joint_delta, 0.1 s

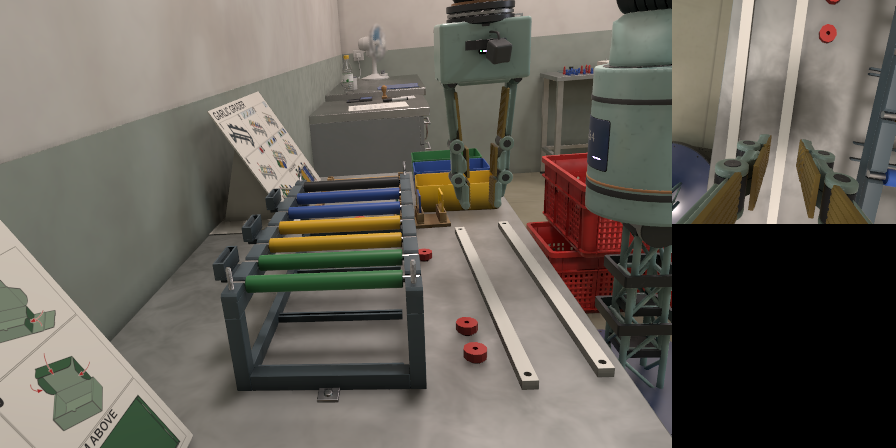R joints -49 42 116 0 23 137, 483 517 143, 0 0 -100, 100 4 0, 32. Torso joints 235. Base. Camera 599 1302 372, 13 -94 -32, -99 -10 -9

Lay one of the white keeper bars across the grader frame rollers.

R496530493499477505500 B500500500
